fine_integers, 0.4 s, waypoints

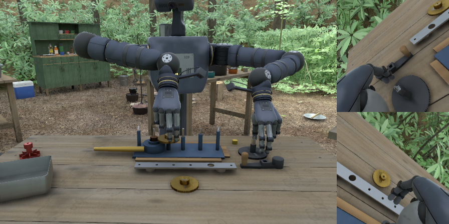R 616 -139 93, 0 0 -100, 98 -21 0, 39, tips 15 20 124, 23 74 125, 7 74 125, -10 40 66, -21 39 60. L 607 148 36, -1 0 -100, -98 21 1, 88, tips 15 5 124, 24 -98 125, 6 -98 125, -10 -40 66, -21 -39 60. Base. Camera 1305 -274 360, -95 17 -27, 18 98 -1
61603,-13889,9295,24477,19684,72,3859,1496,2006,12397,2340,7375,12494,653,7354,12499,-957,3980,6621,-2124,3942,5974,60665,14798,3648,19710,-24400,-51,8779,1486,461,12408,2371,-9808,12513,628,-9828,12528,-972,-4043,6629,-2133,-3919,5979,0,0,0

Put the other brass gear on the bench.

53841,-14012,10639,24514,19720,-44,3818,1507,2003,12399,2338,7388,12494,668,7427,12494,-961,4025,6579,-2096,3944,5946,60648,14801,3623,19736,-24371,-69,8785,1497,486,12402,2402,-9801,12505,623,-9798,12516,-974,-4044,6641,-2135,-3924,6005,-13,0,-2
